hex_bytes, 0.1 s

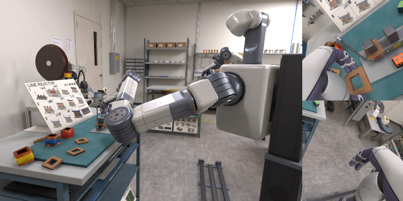R 402 98 1327, 0 100 1, -66 0 75, 66, tips 15 6 125, 24 87 126, 6 87 126, -9 40 66, -21 39 60. L -195 253 937, 0 100 0, 99 0 -14, 50, tips 15 -11 125, 24 -76 126, 7 -77 125, -10 -42 60, -22 -41 54. Base. Camera 1223, 0 18 98, 100 -2 0

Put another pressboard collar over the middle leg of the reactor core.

8008008008008008004EE80080080080080080080080080080080080080080080090479A7C67F3801827A16800800800800800800800800800800800800800800800800800800
